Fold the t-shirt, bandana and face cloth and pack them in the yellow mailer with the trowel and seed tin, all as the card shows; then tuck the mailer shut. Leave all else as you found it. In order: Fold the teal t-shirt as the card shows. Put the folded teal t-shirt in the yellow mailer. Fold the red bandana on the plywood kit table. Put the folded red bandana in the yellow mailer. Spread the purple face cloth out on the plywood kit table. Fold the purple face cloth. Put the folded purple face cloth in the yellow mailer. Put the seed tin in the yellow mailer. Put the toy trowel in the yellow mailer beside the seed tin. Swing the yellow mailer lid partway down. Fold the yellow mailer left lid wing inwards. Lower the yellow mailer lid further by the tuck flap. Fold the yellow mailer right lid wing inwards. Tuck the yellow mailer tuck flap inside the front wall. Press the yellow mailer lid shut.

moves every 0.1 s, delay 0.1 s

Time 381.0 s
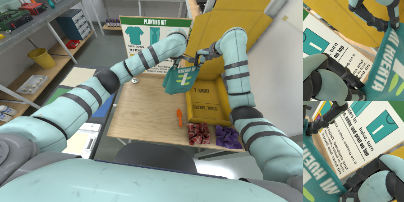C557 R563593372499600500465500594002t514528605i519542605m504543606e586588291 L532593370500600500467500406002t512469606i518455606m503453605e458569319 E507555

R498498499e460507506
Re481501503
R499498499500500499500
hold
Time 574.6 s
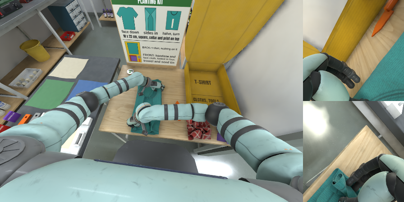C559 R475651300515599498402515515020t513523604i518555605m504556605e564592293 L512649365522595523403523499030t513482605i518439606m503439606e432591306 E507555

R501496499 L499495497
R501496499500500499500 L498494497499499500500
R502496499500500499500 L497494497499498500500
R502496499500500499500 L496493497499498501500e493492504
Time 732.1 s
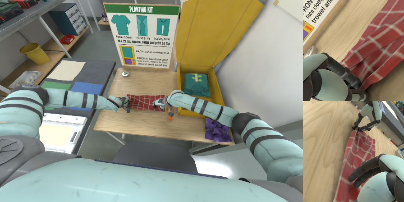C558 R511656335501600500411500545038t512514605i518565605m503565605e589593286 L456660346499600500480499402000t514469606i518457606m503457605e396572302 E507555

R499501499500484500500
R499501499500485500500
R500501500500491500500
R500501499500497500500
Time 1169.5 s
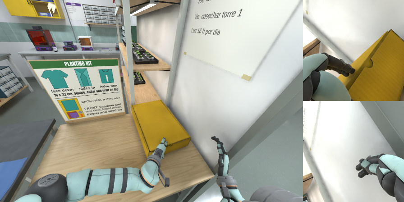C535 R567603318442499582575461553000t525579574i517594600m503590605e574602199 L522634331523581554468559426081t513510603i518417606m503410605e436589271 E473530

Rt489409528i500495502
Rt489409528 Li500509502
Rt491411529
Rt491409528
Rt489409528i500496501
Rt489410528
Rt490409528
Rt491408528
Rt490409528i500497501 Li500508501
Rt489410528
Rt490410528
Rt491411528
Rt491411528i500497500 L499501498500500500500
Rt490408527 L499502498501500500500
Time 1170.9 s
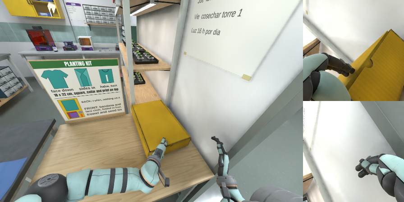C535 R567603318442499582575461553000t525579574i517592601m503590605e574602199 L522635331523581554468559426081t513510603i518417606m503410605e436589271 E473530

Rt492411529i500498501 Li500509502
Rt492412529i501500501 L500502499
Rt492412529i501500500 L500502499
Rt489410528i500498500 L499502499
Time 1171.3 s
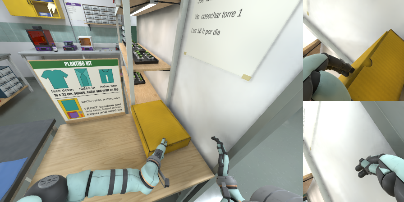C535 R567603318442499582575461553000t525579574i517592600m503590605e574602199 L522635331523580555468560426081t513510603i518416605m503410605e436590271 E473530

Rt489410528 L499503499i500511502
Rt490410528
Rt490410528i500499500
Rt490411528
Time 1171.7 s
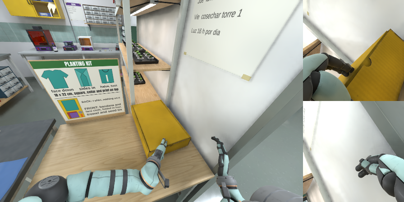C535 R567603318442499582575461553000t525579574i517591600m503590605e574602199 L522636331524580555469560427081t513510603i517415605m503410605e436590270 E473530

Rt492412529
Rt492413529
Rt489411529i501498501
Rt489411528i501500500
Rt489412529i500499501
Rt491412529
Rt492413529i500499500
Rt490410528
Rt489410528i500499500
Rt489410528
Rt490411529i500499501
Rt492412529i501500500
Rt492412529i500498501
Rt490411528i500499500
Rt489410529i500498501
Rt490410528i500499500
Rt492412530i500498501
Rt489410528i500499500
Rt489411529i500499501
Rt489410528 Li501511502
Rt491412529
Rt492413529i500499500
Rt492413529
Rt488411528
Rt488410528
Rt490411529i500498501
Rt492412529i501499500
Rt492412529i501498501
Rt490412529i500499501 Li500512502
Rt490412529i500499501
Rt489410528
Rt489410528
Rt489410528
Rt490411528
Rt491411528
Rt491411528
Rt490410528
Rt490410528
Rt490410528
Rt492412529
Rt492412529
Rt489410528 Li499511502
Rt489410528
Rt489410528
Rt492413529
Rt489410528 L499500500
Rt490411528 L499496499i501511502
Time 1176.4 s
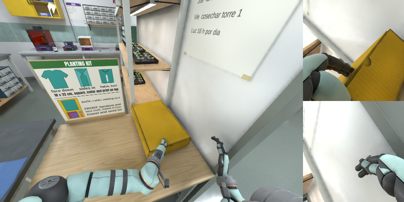C535 R567603318442499582575461553000t525579574i517591600m503590605e574602199 L522636331524580555468560427081t513510603i517415605m503410605e436590270 E473530

Rt491412529 L499492498
Rt493413529 L500487497
Rt490410528 L499482495i500508502
Rt489410528 L498479493501499499500i500499500e493493503
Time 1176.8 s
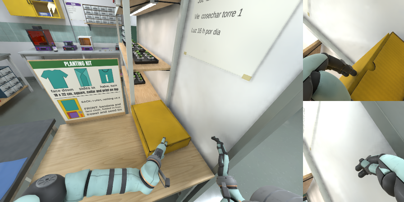C535 R567603317442499582575461553000t526579574i517591600m503590605e574602199 L522632330523580555468559426080t513510603i518424607m503410605e435589271 E473530

Rt489412528 L497478490502499499500i500489498e492494502
Rt489409527 L496479488502499499500i500487497e491497499
Rt492412529 L494479487502499499500i500490498e490499498
Rt491411528 L494480487502499499500e490500498
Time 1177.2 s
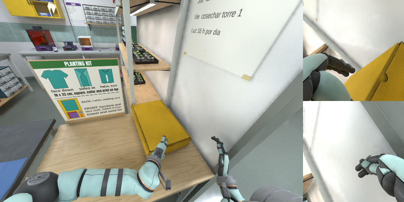C535 R567603318442499582575461553000t524579574i517591600m503590605e574602199 L520623326524579557470562427081t513510603i518414605m503410605e431587271 E473530

Rt492412529 L494480487503499499500i500498499e491500498
Rt492412529 L494480487503499499500
Rt489410528 L493480487503499499500
Rt489411528 L492480488503498499500
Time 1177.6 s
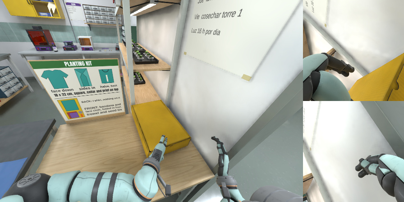C535 R567603318442499582575461553000t526579574i517591600m503590605e574602199 L518614320524576560472565429081t513510603i518414605m503410605e427587270 E473530

Rt489410528 L492480488503498499500
Rt490410528 L492481488503498499500e493500498
Rt492411528 L492482489503498499500
Rt490411528 L492484490
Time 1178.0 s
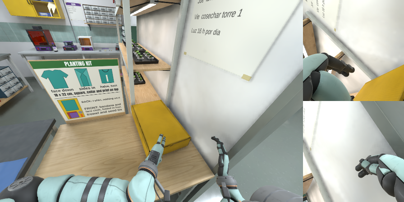C535 R567603318442499582575461553000t524579574i517591600m503590605e574602199 L515607316523574563475568431081t513510603i518414605m503410605e424588269 E473530

Rt490411528 L493487492502499499500
Rt490411528 L495490494
Rt490411528 L497493495
Rt492412529
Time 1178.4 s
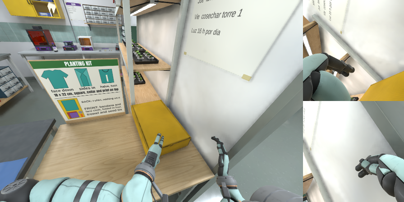C535 R567603318442499582575461553000t525579574i517591600m503590605e574602199 L512601312523572566477570432081t513510603i518414605m503410605e421588268 E473530

Rt492412529
Rt490410528
Rt489411528
Rt489411528
Rt489411528
Rt490411528
Rt490410528
Rt491410528
Rt492412529
Rt493413529
Rt489410528
Rt497417530i500497501
Rt522441528i500494501
Rt533470516i500494502
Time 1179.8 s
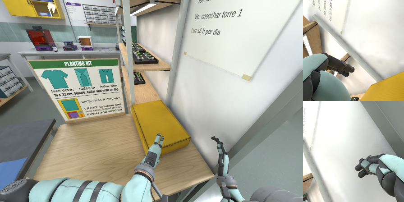C535 R567603318442499582575461553000t525579574i517591600m503590605e574602199 L512601312523572566477570432081t513510603i518414605m503410605e421588267 E473530

Rt527494501i500494502
Rt510499497i500494502
Rt506487504i500494502
Rt508473513i500493502
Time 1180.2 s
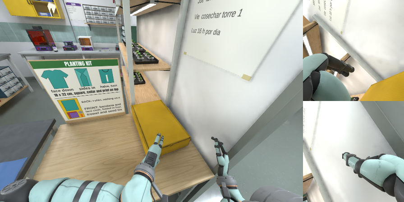C535 R567603318442499582575461553003t552571579i517584602m503590605e574602199 L512601312523572566477570432081t513510603i518413605m503410605e421588267 E473530

Rt511475510i500493502
Rt510476505i500494502
Rt506477504i500497502
Rt504477503
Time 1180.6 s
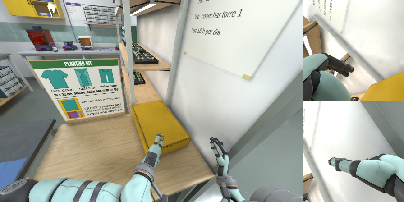C535 R567603318442499582575461553025t562546590i517576605m503590605e574602199 L512601312523572566477570432081t513510603i518413605m503410605e421588267 E473530

Rt502478503i500502501
Rt499478502i500504500
Rt497478501i500504500
Rt491479503i500504500
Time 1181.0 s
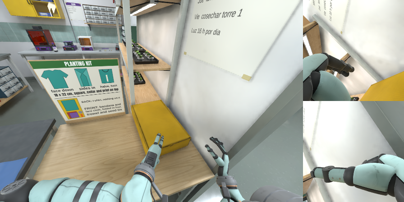C535 R567603318442499582575461553053t566518594i517577606m503590605e574602199 L512601312523572566477570432081t513510603i518413605m503410605e421588267 E473530

Rt490479501i500504500
Rt490483501i500504499
Rt487489502i500505499
Rt485494504
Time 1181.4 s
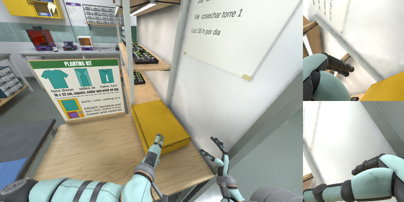C535 R567603318442499582575461553077t557496596i517582606m503590605e574602199 L512601312523572566477570432081t513510603i518413605m503410605e421588267 E473530

Rt484498504
Rt482500504i500503499
Rt483500503
Rt481501502
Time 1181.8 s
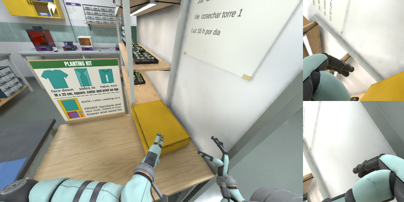C535 R567603318442499582575461553081t536488601i517587605m503590605e574602199 L512601312523572566477570432081t513510603i518412605m503410605e421588267 E473530

Rt483501501
hold
hold
hold
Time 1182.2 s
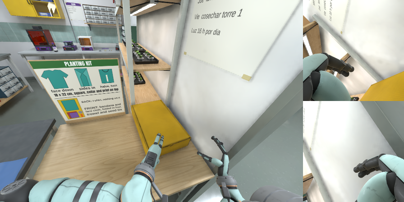C535 R567603318442499582575461553081t515489603i517589604m503590605e574602199 L512601312523572566477570432081t513510603i518412605m503410605e421588267 E473530

hold
hold
hold
hold
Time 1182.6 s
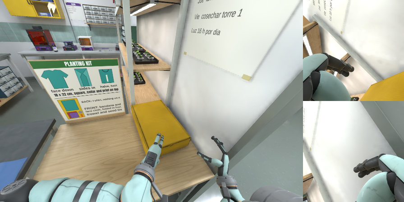C535 R567603318442499582575461553081t513489603i517589604m503590605e574602199 L512601312523572566477570432081t513510603i518412605m503410605e421588267 E473530

hold
hold
hold
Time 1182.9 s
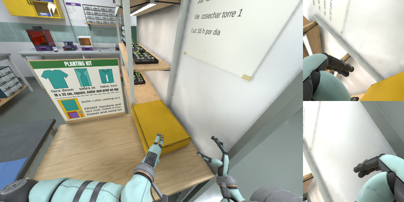C535 R567603318442499582575461553081t513489603i517589604m503590605e574602199 L512601312523572566477570432081t513510603i518412605m503410605e421588267 E473530

hold
hold
hold
hold
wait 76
done
